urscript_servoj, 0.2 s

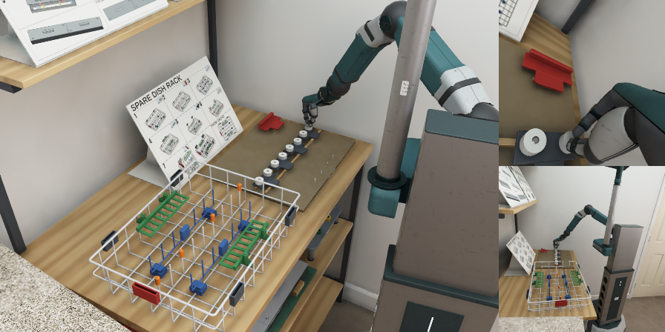R joints -46 57 91 -8 0, 498 480 56, 4 4 -100, 69 72 5, 0, tips 15 37 124, 16 57 125, 6 43 74. Torso joints 751. Base. Camera -1062 164 998, 77 27 -58, 33 -94 0
servoj([-0.8077, 0.9941, 1.5874, -0.1397, -0.0043])
rq_move(255)
set_thumb([0.015, 0.037, 0.124])
set_index([0.016, 0.057, 0.125])
set_middle([0.006, 0.043, 0.074])
set_torso([0.751])
set_base([0.000, 0.000, 0.0000])

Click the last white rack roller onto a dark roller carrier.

servoj([-0.8072, 1.0070, 1.5424, -0.0680, -0.0046])
rq_move(214)
set_thumb([0.015, 0.022, 0.124])
set_index([0.015, 0.072, 0.125])
set_base([0.000, 0.000, 0.0004])
